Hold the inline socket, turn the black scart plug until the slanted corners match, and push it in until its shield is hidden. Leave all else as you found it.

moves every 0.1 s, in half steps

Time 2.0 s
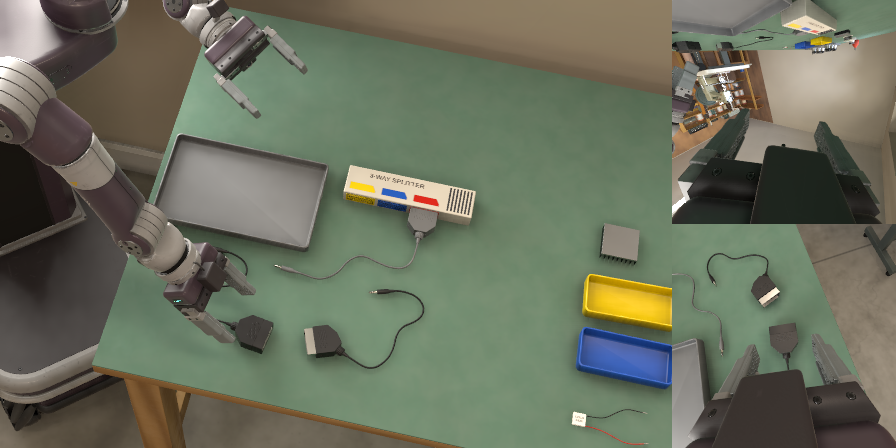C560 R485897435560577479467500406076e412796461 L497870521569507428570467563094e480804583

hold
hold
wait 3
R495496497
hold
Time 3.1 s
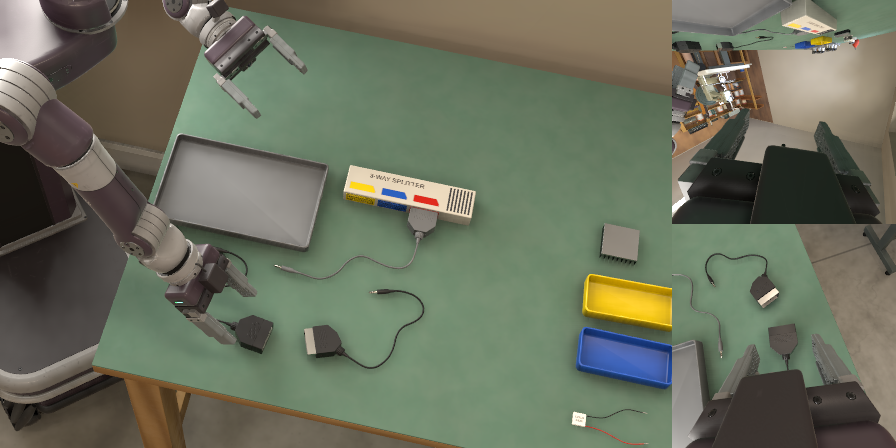C560 R486898435560577478466500406076e412798461 L497870521569507428570467563094e480804583

R521534493
R522534491500500500492
R518530492
R515524493499500498494
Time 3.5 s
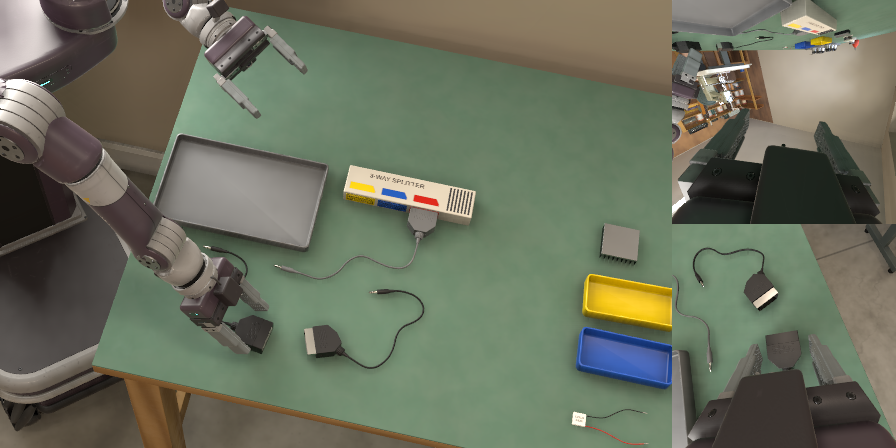C560 R491905433559577478466500406068e413809461 L497870521569507428570467563094e480804583

R511516494
R505510496
R502504499
hold
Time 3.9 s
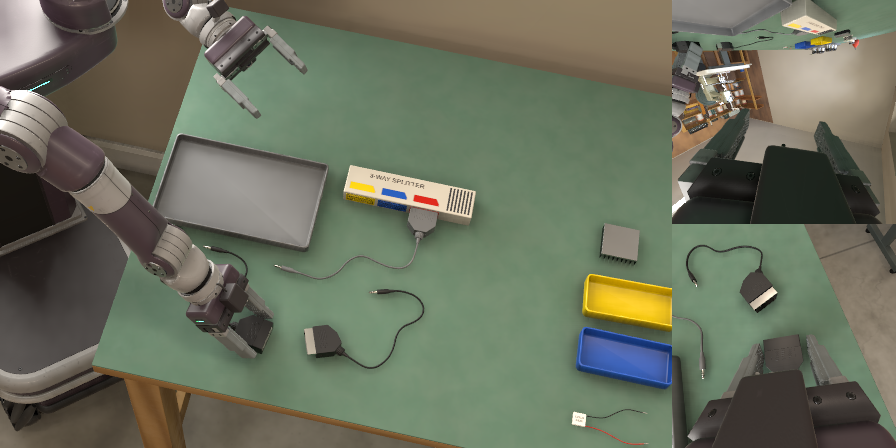C560 R493909433560577478466500406062e413814461 L497870521569507428570467563094e480804583

R497498499
R497498499500500500460
R497498499500500500460
R497496499500500500460
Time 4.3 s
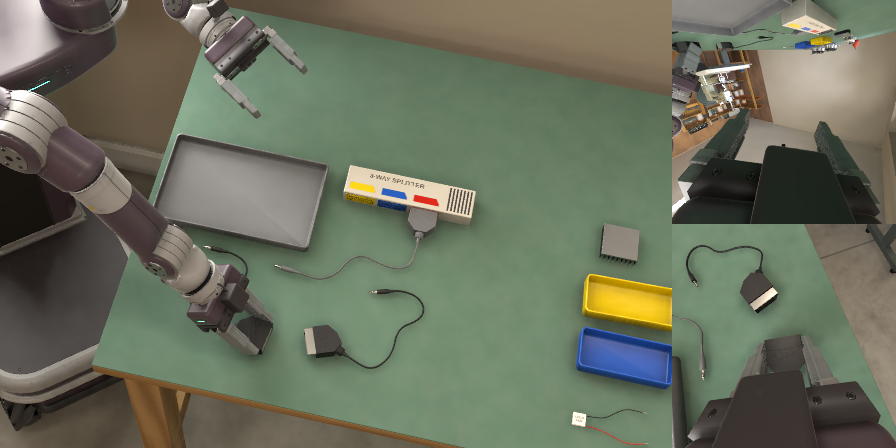C560 R493909433560577478465500406049e413814461 L497870521569507428570467563094e480804583

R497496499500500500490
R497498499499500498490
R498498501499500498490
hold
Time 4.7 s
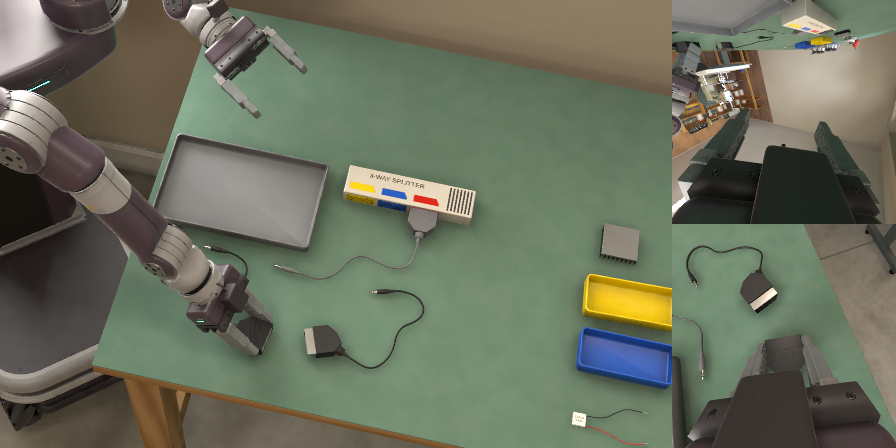C560 R493909433560577478465500406049e413814461 L497870521569507428570467563094e480804583

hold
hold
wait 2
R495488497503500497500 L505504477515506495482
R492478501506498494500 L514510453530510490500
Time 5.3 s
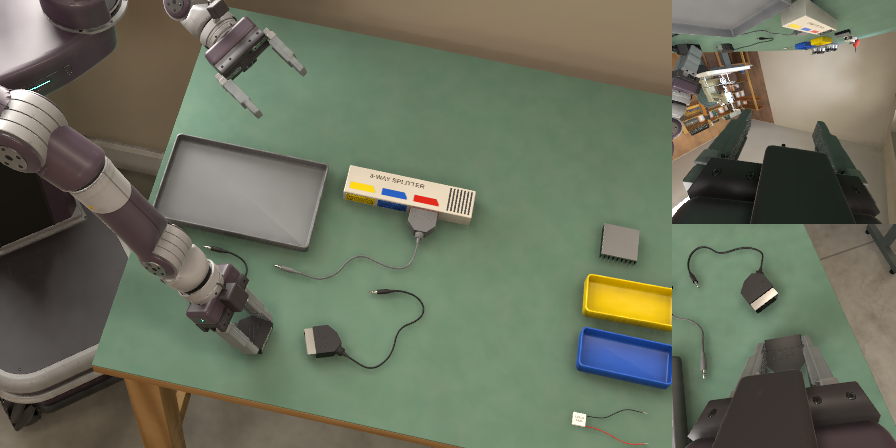C560 R493908433561576478465501406049e413813461 L498871519568510427571464561076e482803581

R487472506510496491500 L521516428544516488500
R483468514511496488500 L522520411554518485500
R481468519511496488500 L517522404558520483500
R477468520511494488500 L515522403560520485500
